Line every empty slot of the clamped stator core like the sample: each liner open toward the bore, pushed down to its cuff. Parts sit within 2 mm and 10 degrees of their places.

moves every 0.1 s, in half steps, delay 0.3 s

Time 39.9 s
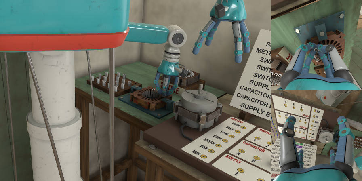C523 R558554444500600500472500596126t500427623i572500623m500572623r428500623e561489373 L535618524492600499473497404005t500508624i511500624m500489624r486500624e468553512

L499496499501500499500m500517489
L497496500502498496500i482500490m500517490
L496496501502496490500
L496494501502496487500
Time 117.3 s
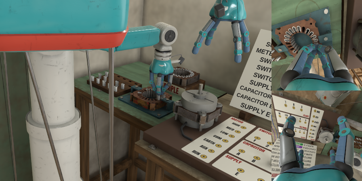C523 R557554444500600500472500596126t500427623i572500623m500572623r428500623e561489373 L529615518501600502597499476000t500507625i506500624m500494624r493500625e463559485

L494534497
L493534498t500494497
L493528498t500495497i493500496m500507496
L492530497r508500495
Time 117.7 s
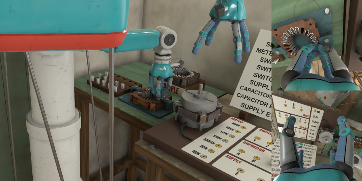C523 R557554444500600500472500596126t500427623i572500623m500572623r428500623e561489373 L529619518501600502597499476000t500507624i506500624m500494624r493500625e463559485

Lt500482487i474500480m500526480r528500478
Lt500471473i461500457m500540457r541500455
Lt500467466i457500446m500542446r544500444
L493526498t500473474i460500460m500537459r546500458
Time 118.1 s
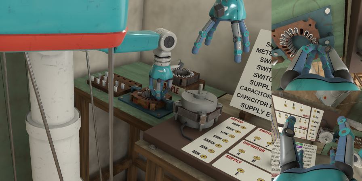C523 R557554444500600500472500596126t500427623i572500623m500572623r428500623e561489373 L529620518502600502597499476000t500506623i506500623m500494623r493500625e463559486

L494524500t500478481i466500471m500531470r539500470
L494512500t500484488i473500481m500525480r531500481
L494496503t500487490i478500485m500520484r525500485
L493478504t500494493i487500490m500513489r516500490
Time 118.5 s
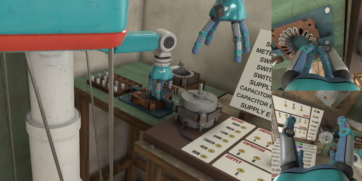C523 R557554444500600500472500596126t500427623i572500623m500572623r428500623e561489373 L529620517502600502597499476000t500504622i505500622m500495622r495500623e463559485

L488462508501502501500t500506498i503500498m500497497r498500497
L475466526503508503500t500514500i515500500m500486500r485500498
L461486549504514504500t500513501i516500501m500485501r484500499
L443498574504518504500t500509502i512500502e462506548
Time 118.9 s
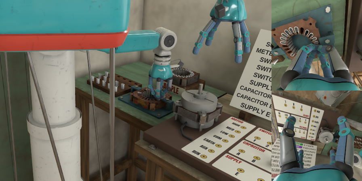C523 R558554444500600499472500596126t500427623i572500623m500572623r428500623e561489373 L528618518501600501597500476000t500506622i506500623m500494622r495500626e463559485

L431498590505522506500t500502501i505500501m500494501r493500500e453504559
L423498597507524507500m500499501r498500500e451502561
L425498596507526507500t500498501i499500500m500502501r501500500
L425498596505526509500i498500500
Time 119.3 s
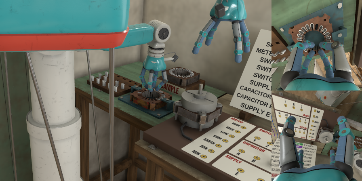C523 R558554444500600500472500596126t500427623i572500623m500572623r428500623e561489373 L520615528498600504594503467025t500519622i519500623m500481622r483500624e458560491

L423498597505524509500m500502500r502500500
L423498597505524509500t500499500i498500500m500502500
L424502594504524510500
L432504586504522510500t500499500
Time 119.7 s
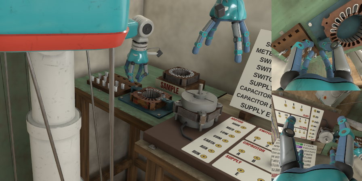C523 R558554444500600500472500596126t500427623i572500623m500572623r428500623e561489373 L504615549493599509586511450025t500518623i519500623m500480623r481500624e448560503

L443508571504518507500i499500500m500501500e473480544
L462506548504512504500m500501500r501500500e480484532
L481504523501506501500t500499500i499500500m500502500r501500499
L493500507
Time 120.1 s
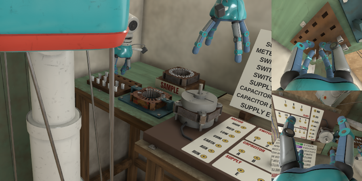C523 R558554444500600500472500596126t500427623i572500623m500572623r428500623e561489373 L487616571487598514574519435022t500517623i517500623m500482623r482500624e438555517

Lm500501500
hold
hold
hold
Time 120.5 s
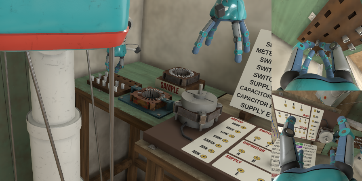C523 R558554444500600500472500596126t500427623i572500623m500572623r428500623e561489373 L483617576487598516571521432020t500516623i517500623m500483623r483500623e437554520

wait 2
L497518503
L496534504500500503500
L497530503
L499518501t500496500i495500500m500504500r503500500
L499508499t500495500m500505500r504500500
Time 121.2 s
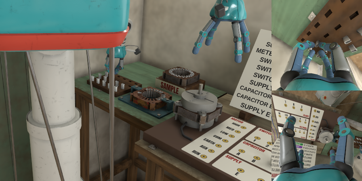C523 R558554444500600500472500596126t500427623i572500623m500572623r428500623e561489373 L483621576486598516571521433019t500516623i517500623m500484623r483500623e438554520

L499502499t500495500i494500500m500505500
Lt500495500i494500500m500506500r504500500
Lt500500499i494500500m500501500r504500501
Li494500499m500500499r505500500
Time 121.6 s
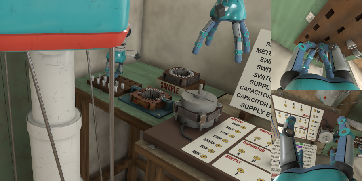C523 R558554444500600500472500596126t500427623i572500623m500572623r428500623e561489373 L483623577485598516571522432013t500513623i513500624m500486623r486500623e439554520

Lt500501500i493500500r500500499
Lt500496499i496500497m500507497r504500497
Lt500494499i495500497m500509497r506500497
L499494499t500495498i496500496
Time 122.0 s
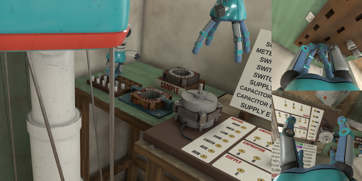C523 R558554444500600500472500596126t500427623i572500623m500572623r428500623e561489373 L483623577485598516571522432012t500513623i507500624m500487624r488500624e439554520

L499486499
L499470501r506500497
L500456500i497500498
L506448495499502499500
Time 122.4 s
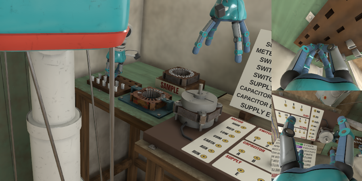C523 R558554444500600500472500596126t500427623i572500623m500572623r428500623e561489373 L483623576485598516571522432009t500511624i506500623m500489624r488500623e439554520

L513450485499504499500
L531468463499508499500
L552488439496512498500
L570498420496514498500
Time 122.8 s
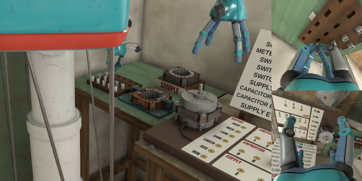C523 R558554444500600500472500596126t500427623i572500623m500572623r428500623e561489373 L484614576486598516570521432009t500511623i506500623m500489624r489500623e437554520

L578498410494516497500
L584498405496518496500e535512468
L581498405496518496500e538510471
L573496414496518496500
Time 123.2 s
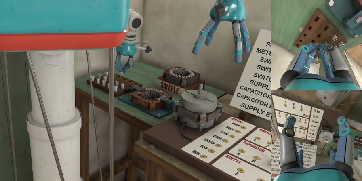C523 R558554444500600500472500596126t500427623i572500623m500572623r428500623e561489373 L498612559489598514563517424009t500511623i506500622m500489624r489500623e442557513

L561498428497514497500
L539502454499508499500
L518508475497504500500t500495498i497500499m501508496
L506510492
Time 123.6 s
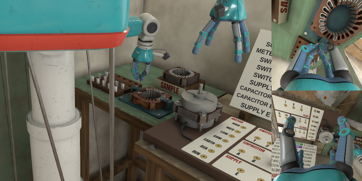C523 R558554444500600500472500596126t500427623i572500623m500572623r428500623e561489373 L513611542493599513554514417009t500511623i506500622m500489624r489500623e448558508

L500508497
L497504500
L497500500
hold
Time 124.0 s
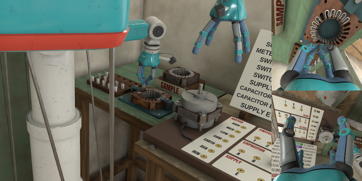C523 R558554444500600500472500596126t500427623i572500623m500572623r428500623e561489373 L517614537494599512551513415009t500511624i506500623m500489624r489500623e452559505

hold
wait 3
L500502503493512501500t500491495i492500496m501513493r511500494
L501508504484520504500t500486491i485500490m501521487r519500488
L501510504489516502500t500482489i480500486m501526482r524500484
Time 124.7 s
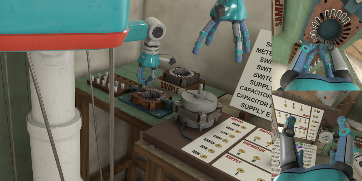C523 R558554444500600500472500596126t500427623i572500623m500572623r428500623e561489373 L517614537494599512552513415009t500511624i506500623m500489624r489500623e452559505

L501510501496506501500m501526482
L497512497m501525482
L496516496i483500488m501525482
L494522497t500483489i482500487m501526481r525500483
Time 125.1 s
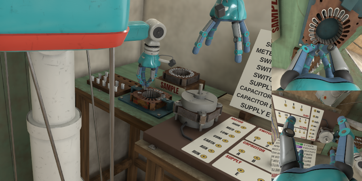C523 R558554444500600500472500596126t500427623i572500623m500572623r428500623e561489373 L517616538493600505542508410007t500510623i505500622m500490623r489500623e454558508

L494524500t500481487i479500485m501529478r528500480
L493522498t500479485i477500483m501531476r530500477
L493520498i473500477
Lr531500476
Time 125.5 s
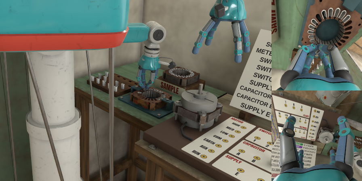C523 R557554444500600500472500596126t500427623i572500623m500572623r428500623e561489373 L517619538493600505542508410006t500509622i504500621m500490622r489500622e454558508

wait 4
L496506498t500489494i486500490m500517490r517500490
L497498500t500499500i499500500m500501500r501500500
L499496499t500501500i501500500m500499500r499500500
L499494499t500502500i502500500m500498500r498500500
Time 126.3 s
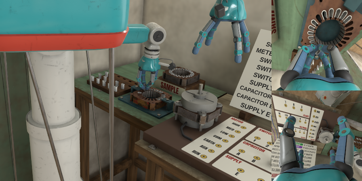C523 R557554444500600500472500596126t500427623i572500623m500572623r428500623e561489373 L517619538493600505542508410005t500509622i503500621m500490622r489500623e455558508

L496480498499496496500t500503499i503500499m500497499r498500499
L494466500498490491500r498500499
L493466498496486490500i502500499
L494476497495482488500t500497501i500500502m500504500r504500500
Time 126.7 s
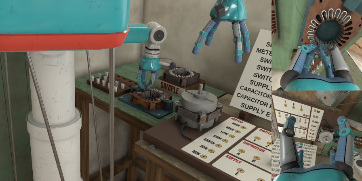C523 R558554444500600500472500596126t500427623i572500623m500572623r428500623e561489373 L517617538494600505543507410012t500512623i506500622m500487623r486500623e454558508

L496486498498468491500t500497501r504500500
L499494501500448497500t500497501
L500498500500428500500t500496500i496500501m500505500r504500500e517504471
L500500500500418500500t500495500i495500500m500505500r504500500
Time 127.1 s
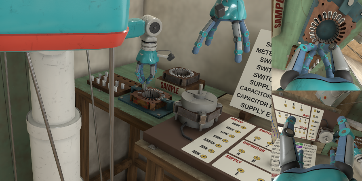C523 R558554444500600500472500596126t500427623i572500623m500572623r428500623e561489373 L516613537500600501554501416012t500512623i508500622m500487623r486500623e451559506

L499502499500424500500t500495500m500505500r504500500
L499502499500438500500t500494500m500506500r505500500
L499502499501466499500m500506499r505500500
L499506499501488499500r506500500
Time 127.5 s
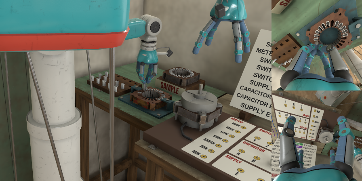C523 R558554444500600500472500596126t500427623i572500623m500572623r428500623e561489373 L517613538500600501589500455004t500509624i506500624m500491624r490500623e454560500

L497508500t500494497i493500496m500507496r505500497
L496510498t500492496i491500495m500509495r507500496
L496514498i491500496m500509496r506500496
L494520497i491500496m500510496r507500496
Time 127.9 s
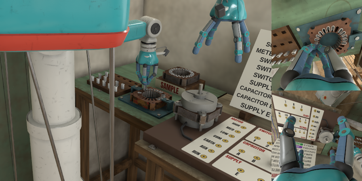C523 R558554444500600500472500596126t500427623i572500623m500572623r428500623e561489373 L517614538501600502597500476002t500507625i507500625m500492625r492500625e456560495

L494524497m500509496
L494530497t500493496i492500496
L496534496
L496536496t500479485i472500479m500528479r526500481
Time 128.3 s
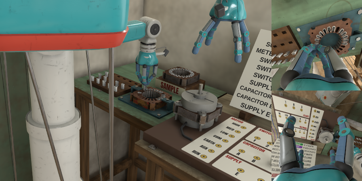C523 R557554444500600500472500596126t500427623i572500623m500572623r428500623e561489373 L516615538501600503597499476000t500507625i506500624m500493624r493500624e456560495

L495536494t500467471i459500455m500541456r539500459
L493538495t500461460i456500438m500545439r543500442
L493538495i456500439m500544440r542500443
L493538495t500463461i450500441m500544441r541500445
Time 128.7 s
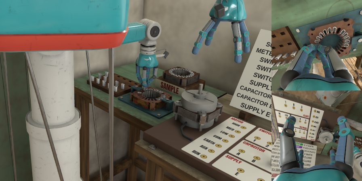C523 R557554444500600500472500596126t500427623i572500623m500572623r428500623e561489373 L517617538502600503597499476000t500506624i505500623m500495623r494500623e457560495

L493536495r541500445
L493532495
Li457500439
Li457500438
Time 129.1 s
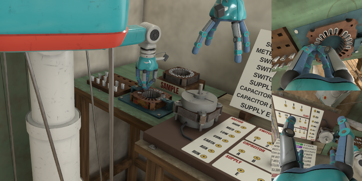C523 R557554444500600500472500596126t500427623i572500623m500572623r428500623e561489373 L517620538502600503597499476000t500505624i504500623m500495623r495500622e457560495

hold
hold
L492526494
L493514495t500465464i458500444m500543445r540500449
L492498497t500467468i460500450m500541451r538500455
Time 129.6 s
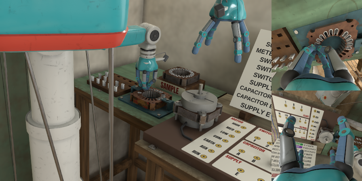C523 R557554444500600500472500596126t500427623i572500623m500572623r428500623e561489373 L517620538502600503597499476000t500505623i503500623m500495623r495500622e457560495

L490480498497502503500t500476478i468500466m500533467r530500470
L488462505499504501500t500496493i491500490m500510490r508500492e488500511
L476466524500510500500t500511499i512500499m500489499r488500501
L457486548500516500500t500513500i514500501m500486501r486500502
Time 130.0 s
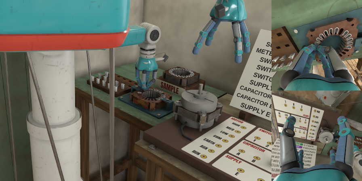C523 R558554444500600500472500596126t500427623i572500623m500572623r428500623e561489373 L516620538501600502597500476000t500505623i504500624m500495623r495500622e457560495

L437498571500522500500i513500502
L424498586500528500500t500506501i508500502m500493502r493500502
L418498591499530499500t500501501
L417498593499530499500i501500500
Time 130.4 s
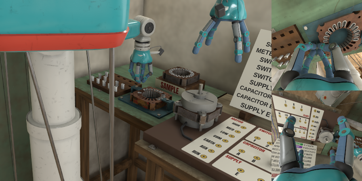C523 R558554444500600500472500596126t500427623i572500623m500572623r428500623e561489373 L509615545501600502595500468016t500515622i513500622m500486622r486500622e452560499

L417498593501530499500t500499500i499500500m500501500r501500500
L418500591501530499500t500499500
L426504582500526500500t500499500
L438506568500522500500m500501500
